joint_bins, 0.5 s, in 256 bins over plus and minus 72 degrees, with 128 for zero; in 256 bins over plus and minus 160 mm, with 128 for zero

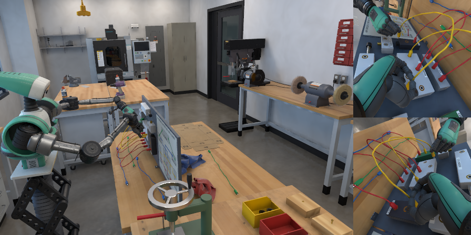R joints 63 6 -50 70 59 -66 -53, 588 92 217, 45 1 -89, -1 100 0, 0, tips 18 38 107, 20 51 108, 7 44 65, -10 43 58, -21 41 52. L joints 79 68 -79 79 122 -52 -103, 590 350 233, 60 3 -80, -5 100 1, 0, tips 18 -37 107, 19 -51 108, 7 -44 65, -10 -43 58, -21 -41 52. Torso joints 382. Base. Camera 378 -1476 854, 27 91 -31, 96 -29 -4

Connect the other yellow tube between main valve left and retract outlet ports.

122 128 126 125 125 136 124 0 128 128 128 128 128 128 128 128 128 128 128 128 128 128 128 118 126 129 125 130 136 121 1 128 128 128 128 128 128 128 128 128 128 128 128 128 128 128 128 128 128 128
